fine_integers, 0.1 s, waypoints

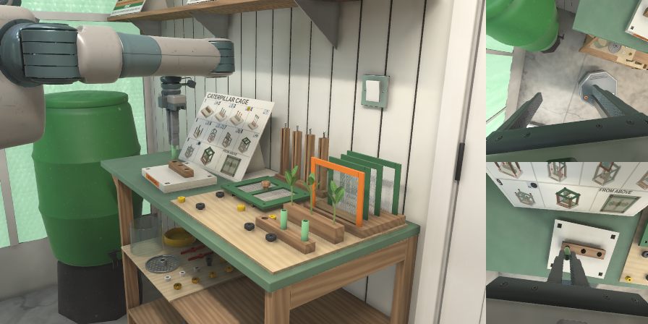R 654 -42 126, 0 0 -100, -43 -90 0, 15. L 396 420 339, 0 0 -100, 0 -100 0, 128. Base. Camera -484 -1012 456, 83 50 -26, 52 -86 0
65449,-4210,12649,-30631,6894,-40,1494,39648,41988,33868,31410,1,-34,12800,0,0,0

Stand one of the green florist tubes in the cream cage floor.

65374,-4393,11559,-30724,6703,22,0,39663,41983,33865,31420,1,-17,12800,-1,-21,6
